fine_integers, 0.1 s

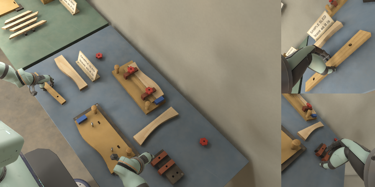R 421 -158 961, 0 0 -100, 100 0 0, 34, tips 13 16 105, 18 63 105, 3 63 105. L 321 494 834, 0 0 -100, -99 -15 0, 22, tips 13 -20 105, 18 -55 106, 3 -56 105. Base. Camera 163 -369 2066, 36 37 -86, 77 -64 5
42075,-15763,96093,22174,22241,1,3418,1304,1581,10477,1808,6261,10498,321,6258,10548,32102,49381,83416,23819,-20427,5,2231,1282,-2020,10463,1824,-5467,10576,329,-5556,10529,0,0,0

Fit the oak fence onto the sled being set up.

42072,-15756,96097,22140,22260,-11,3443,1292,1549,10476,1812,6266,10495,319,6280,10546,32177,49379,84828,23816,-20427,2,739,1577,-4712,9546,1705,-3697,9955,356,-4695,10223,-4,-8,-2
